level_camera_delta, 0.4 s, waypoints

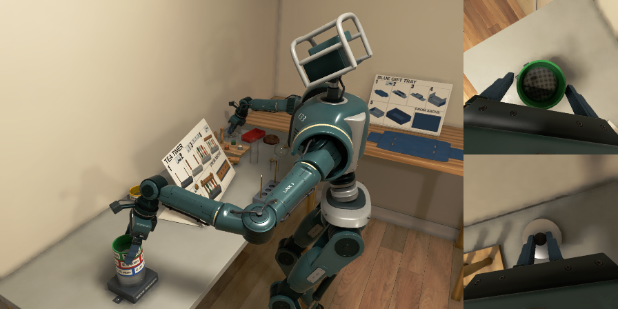R -6 869 1964, -39 88 26, 55 0 84, 23. L -303 744 851, -42 90 -11, -25 1 97, 104. Base. Camera 898, 0 46 89, 100 0 0

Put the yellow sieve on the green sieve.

R486375466500500500489 L511437565501532501500 B500500500
